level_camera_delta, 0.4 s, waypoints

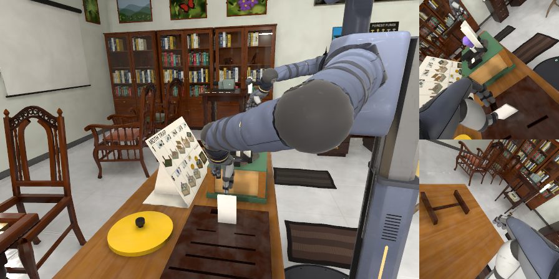R 232 260 1298, -5 100 -1, -30 0 95, 96, tips 14 -27 114, 21 121 115, 4 122 115, -12 122 112, -28 115 94. L 45 368 679, 0 100 0, -19 0 -98, 19, tips 15 -30 125, 24 -64 126, 7 -64 126, -10 -40 66, -22 -39 60. Base. Camera 501, -1 30 95, 100 2 0

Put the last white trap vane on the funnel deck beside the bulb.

R500500500t502499500i500500500m500500501l499503497 L500516502500500500499t500500500i500500500m500500500r500500500l500500500 B500500500
